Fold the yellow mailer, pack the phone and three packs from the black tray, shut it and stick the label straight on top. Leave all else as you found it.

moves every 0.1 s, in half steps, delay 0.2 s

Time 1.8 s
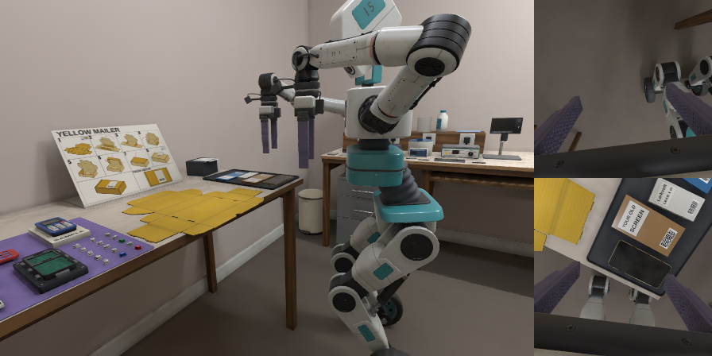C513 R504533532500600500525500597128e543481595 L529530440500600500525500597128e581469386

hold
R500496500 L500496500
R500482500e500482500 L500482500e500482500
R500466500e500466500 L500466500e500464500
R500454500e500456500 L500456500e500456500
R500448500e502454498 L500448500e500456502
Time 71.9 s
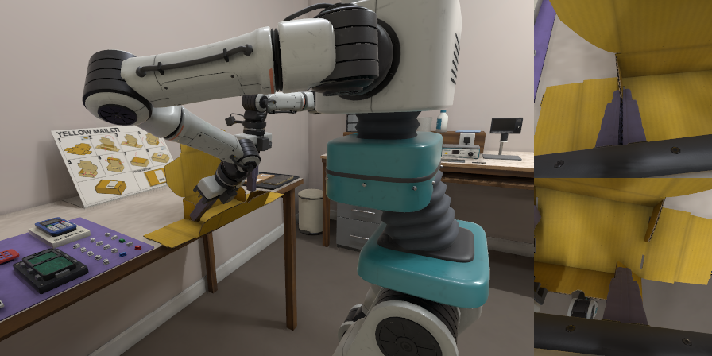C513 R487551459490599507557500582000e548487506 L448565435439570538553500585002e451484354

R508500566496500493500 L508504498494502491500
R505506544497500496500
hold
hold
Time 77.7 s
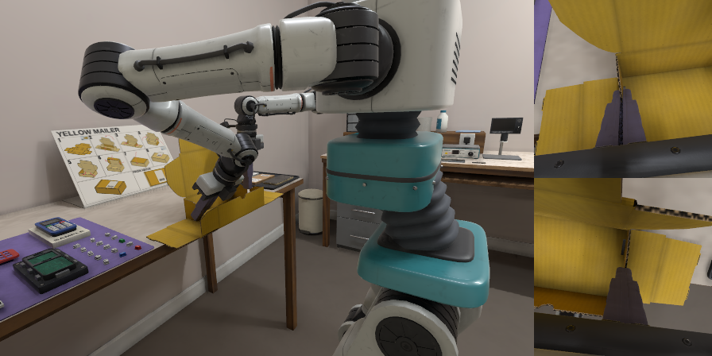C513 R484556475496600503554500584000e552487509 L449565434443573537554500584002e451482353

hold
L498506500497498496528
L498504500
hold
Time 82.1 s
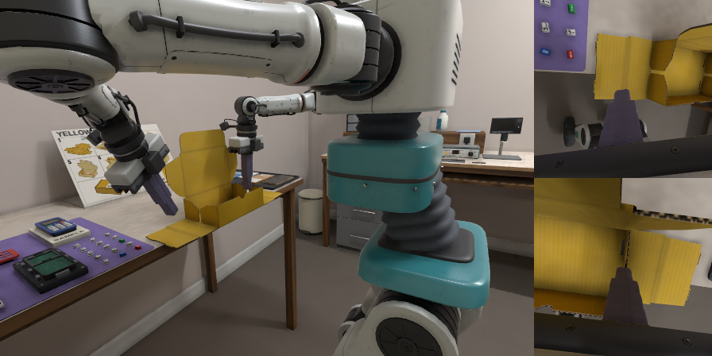C513 R483557475495600503554500584000e552487509 L445550400518585549524448582000e466477304

L486584482516498490500
L493556495509500494500
L496520501
hold
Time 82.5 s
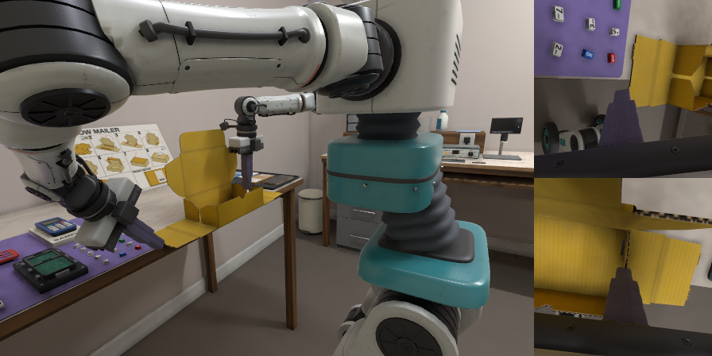C513 R483557475495600503554500584000e552487509 L440566392525574562516433573000e468483300

hold
hold
L504526509
L510546520
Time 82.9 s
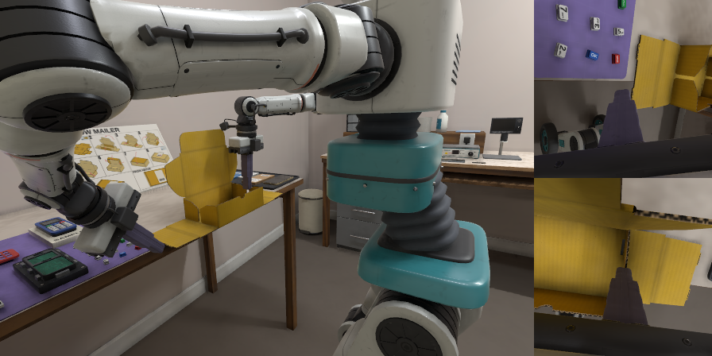C513 R483557475495600503554500584000e552487509 L440567392526574562516433572000e468484301

L519540533
L522518538
L516484527
L508450519
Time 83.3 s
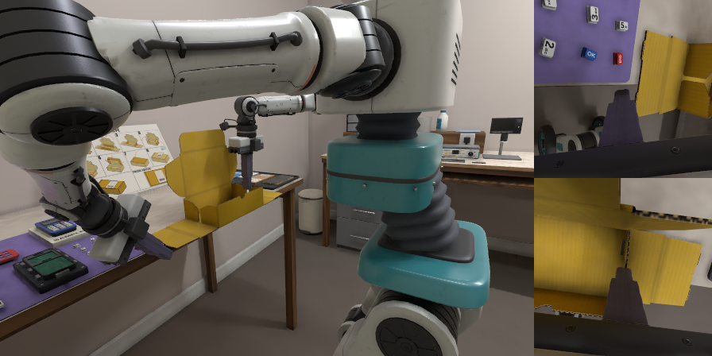C513 R483557475495600504554500584000e552487509 L443574397526574562516433572000e466486304

L509436525
L510436531
L507436535502504502500
L509440541503508505500
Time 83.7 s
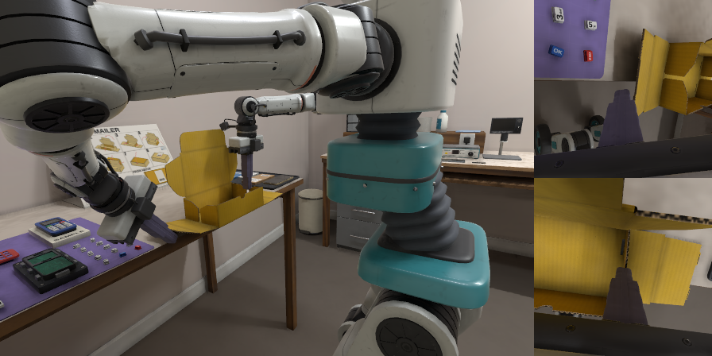C513 R483557475495600504554500584000e552487509 L445564401525574562517433573000e466484303

L510452549504510507500
L513468554504512509500
L519480561502514512500
L521488563499514515500
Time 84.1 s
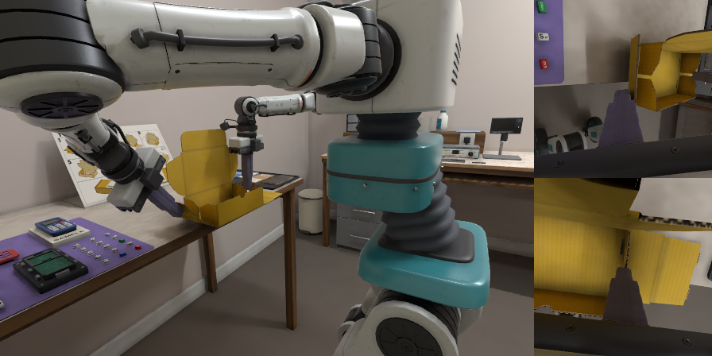C513 R483557475495600504554500584000e552487509 L448552410525574562524433570000e465482304

L519492553493512516500
L513494540491508514500
L511492532488506513500
L510492529490506512500
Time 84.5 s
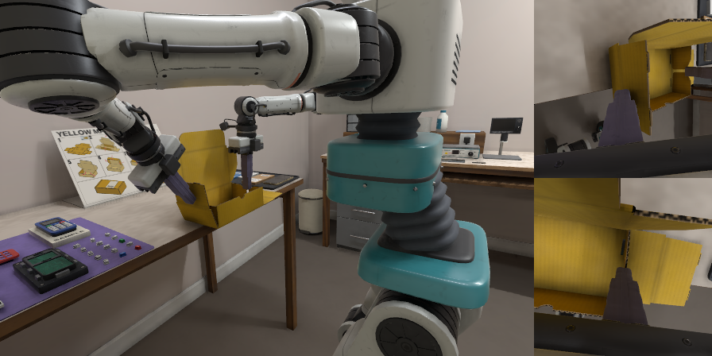C513 R483557475495600503554500584000e552487509 L452548422523579557539439569000e460481313

L506496519496504509500
L499502506498502502500
hold
hold
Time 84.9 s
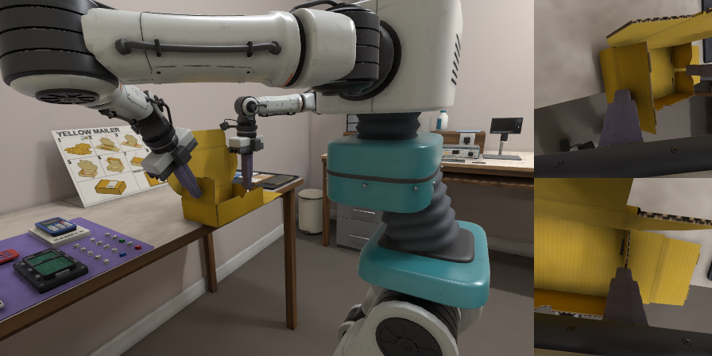C513 R483557475495600504554500584000e552487509 L454547427518583552546446570000e457479319

L502504508489500506515
L505506513478500513500
L508508517475500516500
R502526502 L505508515475500516540
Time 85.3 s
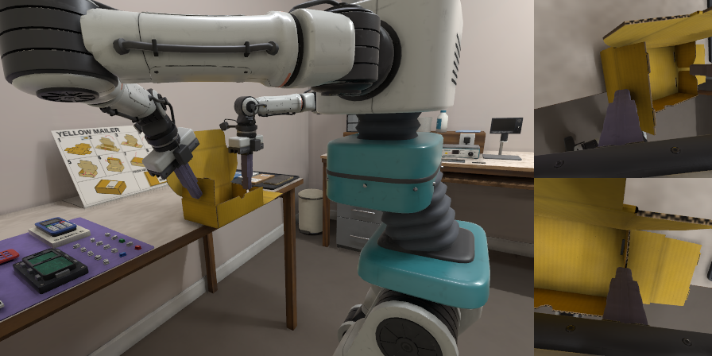C513 R483557475495600504554500584000e552487509 L455547427516587547548451573000e456478321

R500520500 L504510511477500515500e487472556
R500514498 L502512508480500512500
R500508500 L501514504480500512500
R500504502 L500516502479500515513
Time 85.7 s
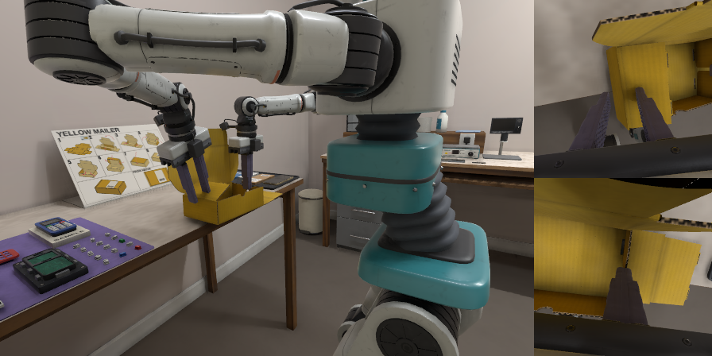C513 R483557475495600503554500584000e552487509 L455549429505595530552472580039e453472333

R502504502 L500518502477500515500
L500520500475500516500
L500530500480500512500
L500538502489500506495
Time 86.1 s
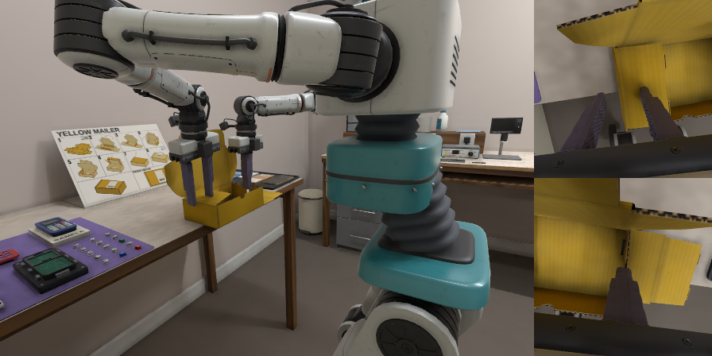C513 R483556476496600503554500584000e552487509 L456552429494599514554491583053e451469345

L500544502
L503546504498500500492
L502544502495500497500
L502538500495500495487
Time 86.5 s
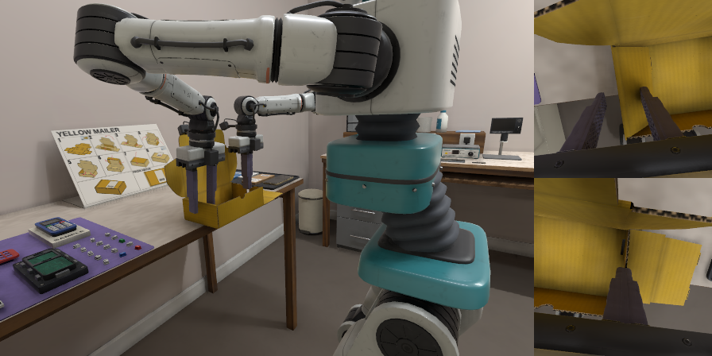C513 R483556476495600503554500584000e552487509 L456559430490599507555500584053e451470354

L502528502497500496500
L503516504
hold
L500504500
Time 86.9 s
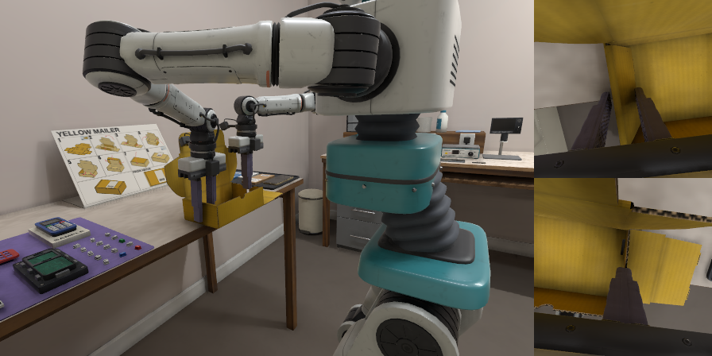C513 R483556476496600503554500584000e552487509 L457565431492600505555500584036e451474357

L500504500500500500464
hold
L498502498
hold
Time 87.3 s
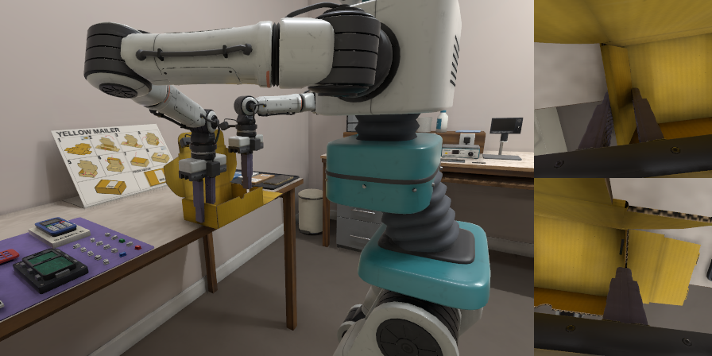C513 R483556475496600503554500584000e552487509 L457566431492600505555500584025e451475358

hold
L500504500
L500504500
L498502498
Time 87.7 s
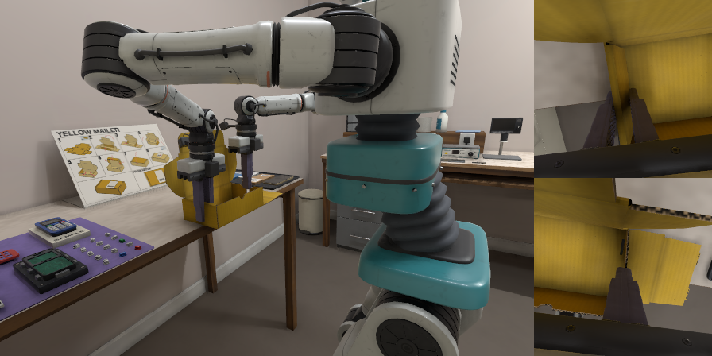C513 R483556475496600503554500584000e552487509 L456565431493600506555499584019e451475356

L498502498
L498502498
hold
hold
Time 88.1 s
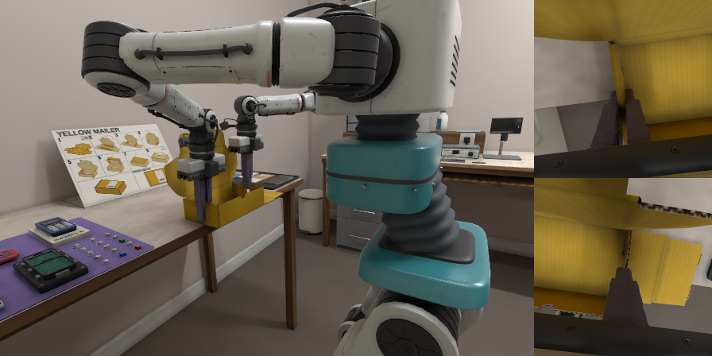C513 R483556475495600503554500584000e552487509 L456565430492600505555500584009e451474356

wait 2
L498510498500500500504
L498518498
L498524498
L498530498
L499532496
L499528496498498498504
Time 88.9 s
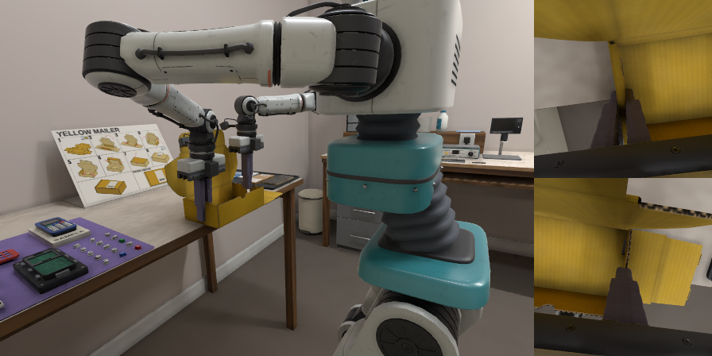C513 R483556475495600503554500584000e552487509 L456565430492600505555500584009e451475357

hold
hold
hold
hold
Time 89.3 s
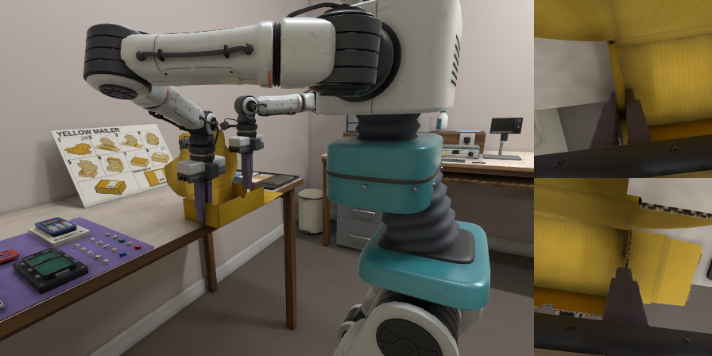C513 R483556475495600503554500584000e552487509 L456567430492600505555500584010e451475357

R498492500 L498518498500500498490
R500476500498502500500 L496514501
R510456508493504504500
R523448520488508509500
R535464531482512512500
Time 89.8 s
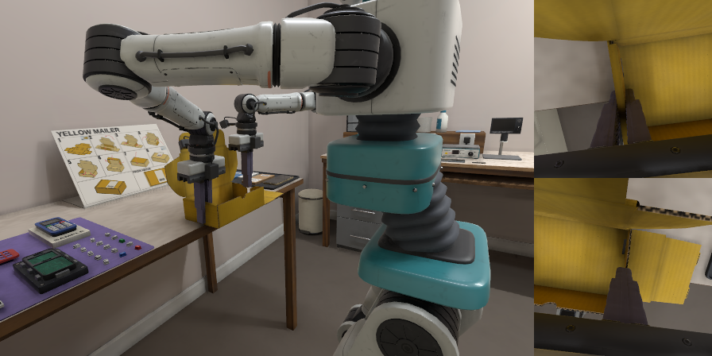C513 R484554475495600503555500584000e552486510 L456567430492600505555500584009e451475357

R545486538477516515500
R549498541475516516500
R549502541475516516500
R547504541475516517500
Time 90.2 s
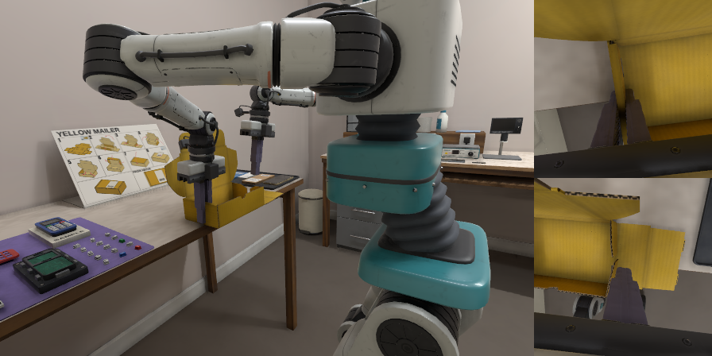C513 R491546481485598491561516578000e569485519 L456567430492600505555500584009e451475357

R548510543473514518500e621508512
R544522546471512516500e611506501
R541532549471508516500
R539546551470506514500
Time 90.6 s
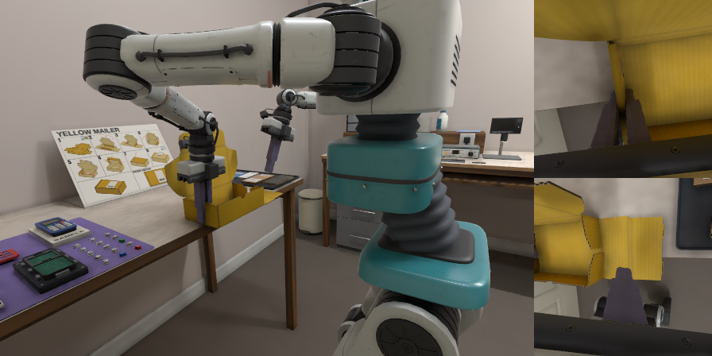C513 R503547491470592474566539564000e596488524 L456567430492600505555500584009e451475357

R533558552472504514500
R522576536478502513500
R510582518484502512500
R501552506
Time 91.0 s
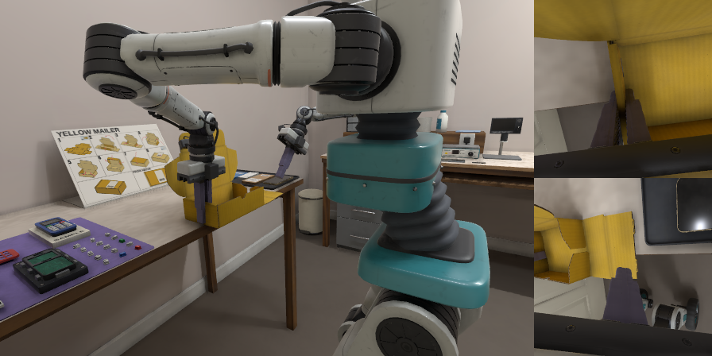C513 R512556502458580457562560550000e614491522 L456567430492600505555500584009e451475357

R498518502498500500500
hold
hold
R494524493
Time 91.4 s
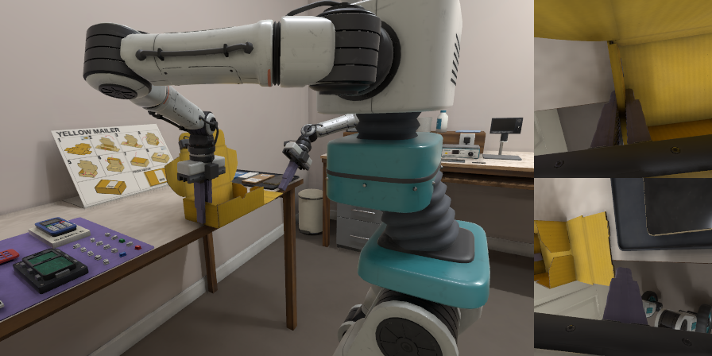C513 R513567504453573451559567544000e614496521 L456567430492600505555500584009e451475357

R488546484
R480540473
R477518466
R483482475
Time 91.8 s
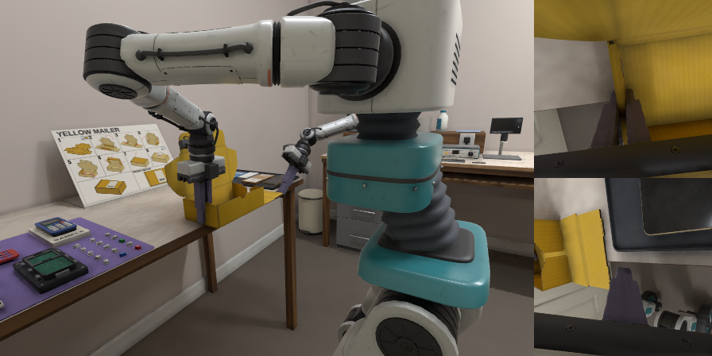C513 R512572502454574451560567544000e613499521 L456567430492600505555500584009e451475357

R489452488
R488438490
R483434485
R473434479502496502500e489476508
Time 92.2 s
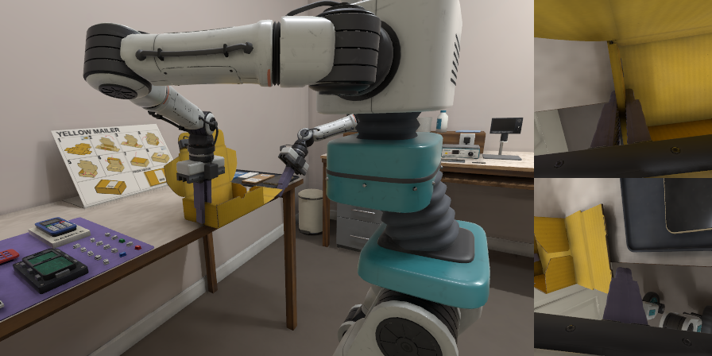C513 R509569497454574451560567544000e611498521 L456567430492600505555500584009e451475357

R466438474503492505500
R459452468506490507500
R456466464508488507500
R452478457510486508500
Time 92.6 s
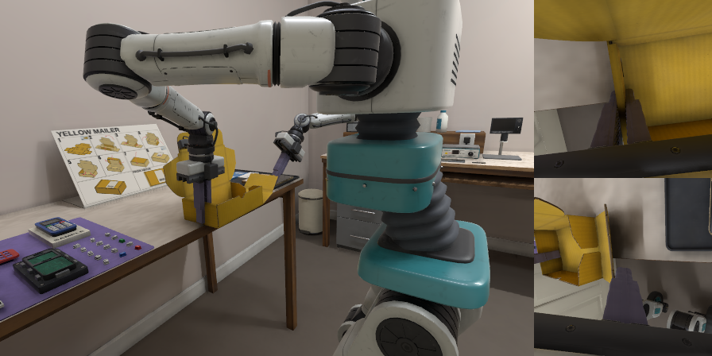C513 R504555493454574451557567547000e609494523 L455567430492600505554500584009e451475357

R450488455513486505500
R459492462516488501500
R472492471518492498500
R477490476518494496500
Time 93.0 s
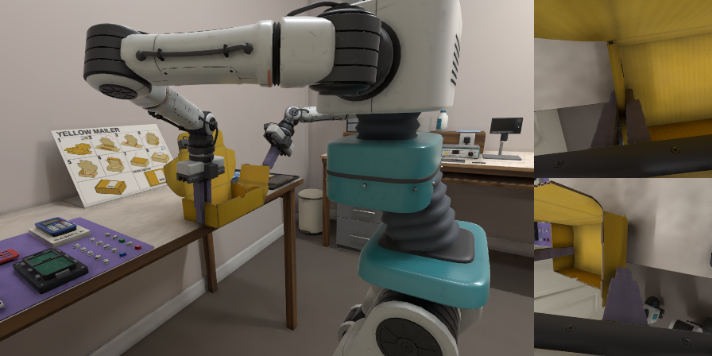C513 R494549484455576453549565558000e599495523 L455567430492600505554500584009e451475357

R479492478517494494515
R482498481520494490500
R487504486522498487500
R489506488523500485500
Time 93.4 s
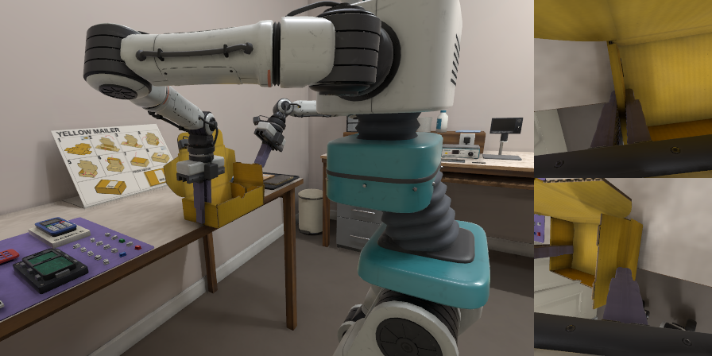C513 R489547478460583461546555569000e588492523 L455567430492600505554500584009e451475357

R492508489525500484540
R492508491523500485500
R494508493519500486500
R498512498519500486500e456482485
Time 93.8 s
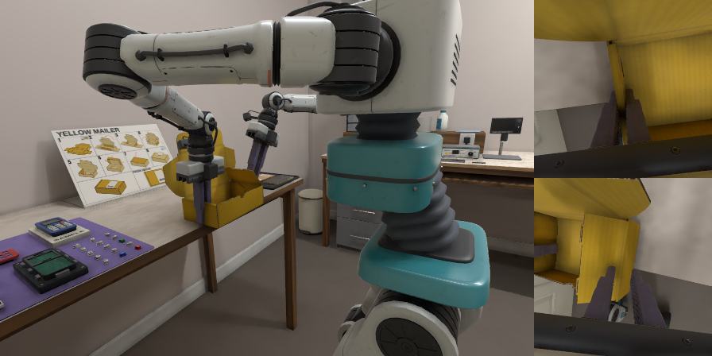C513 R487548476471593477551535579035e575488521 L455567430493600506554499584009e451475356

R498514498520500488513e456482483
R498520498521500485500e450484478
R500524498523500483500e447492472
R500530500518500486500e458498476
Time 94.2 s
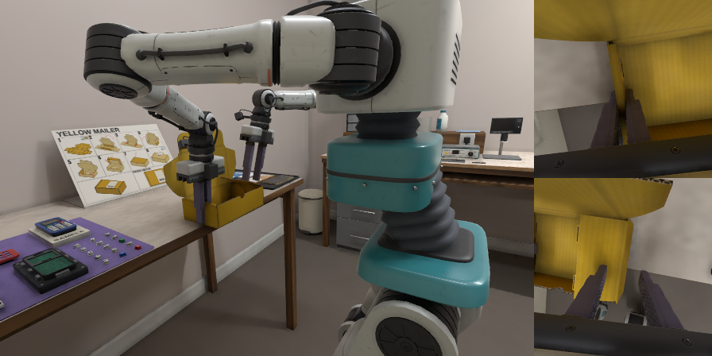C513 R486550475480598493554517583052e565484517 L455567430492600505555500584009e451475357

R498538498511500492496e474508483
R497544496
R499548496500500498492
R500548498497500496500
